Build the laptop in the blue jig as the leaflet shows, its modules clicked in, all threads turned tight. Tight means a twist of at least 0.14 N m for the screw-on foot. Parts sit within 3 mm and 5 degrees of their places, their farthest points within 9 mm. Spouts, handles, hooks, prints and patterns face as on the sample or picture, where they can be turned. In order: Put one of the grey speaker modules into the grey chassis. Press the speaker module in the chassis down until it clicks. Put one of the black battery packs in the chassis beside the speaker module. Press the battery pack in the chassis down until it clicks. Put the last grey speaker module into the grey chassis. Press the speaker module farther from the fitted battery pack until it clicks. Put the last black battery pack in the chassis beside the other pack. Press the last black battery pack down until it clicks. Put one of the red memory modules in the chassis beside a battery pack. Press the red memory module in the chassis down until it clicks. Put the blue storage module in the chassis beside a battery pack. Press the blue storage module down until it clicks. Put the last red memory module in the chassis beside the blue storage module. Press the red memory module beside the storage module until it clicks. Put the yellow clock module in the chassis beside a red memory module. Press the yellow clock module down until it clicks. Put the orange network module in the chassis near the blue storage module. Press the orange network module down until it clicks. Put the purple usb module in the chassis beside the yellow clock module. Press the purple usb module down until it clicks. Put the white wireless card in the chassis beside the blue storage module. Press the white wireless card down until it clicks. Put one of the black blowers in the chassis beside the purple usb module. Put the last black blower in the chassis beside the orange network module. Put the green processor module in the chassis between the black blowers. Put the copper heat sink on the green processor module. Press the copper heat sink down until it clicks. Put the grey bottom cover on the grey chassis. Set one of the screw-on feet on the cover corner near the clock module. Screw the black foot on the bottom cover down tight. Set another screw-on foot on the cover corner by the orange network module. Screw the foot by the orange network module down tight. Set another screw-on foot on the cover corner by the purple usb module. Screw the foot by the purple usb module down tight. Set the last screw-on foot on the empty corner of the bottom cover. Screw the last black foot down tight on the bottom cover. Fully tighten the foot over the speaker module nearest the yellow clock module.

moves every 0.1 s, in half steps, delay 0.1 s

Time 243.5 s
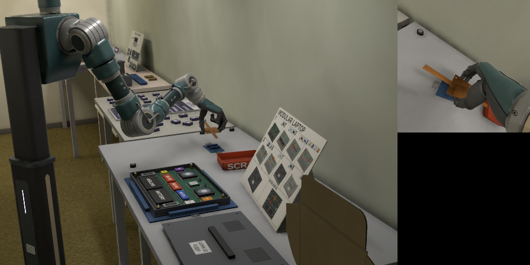C517 R507664792500600500598500521051t515508624i524575625m506575625r490542556l478541551e440635717

hold
B497500501
B489498504
B477494509
B463490514
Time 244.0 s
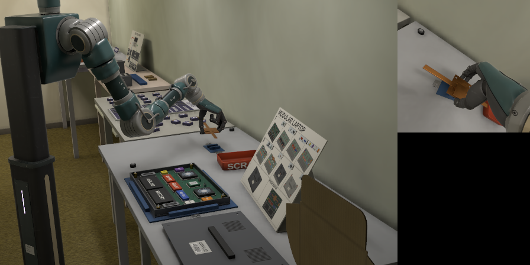C517 R504665791500600500597500522051t515508624i524575625m506575625r490542556l478541551e438635714

B452487519
B443485522
B437483524
B434482525
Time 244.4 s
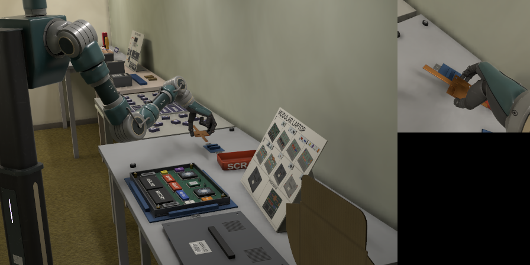C517 R492664777500600500596500528051t515508624i524575625m506575625r490542556l478541551e431635697

B434481526
B436482526
B440483524
B447486521
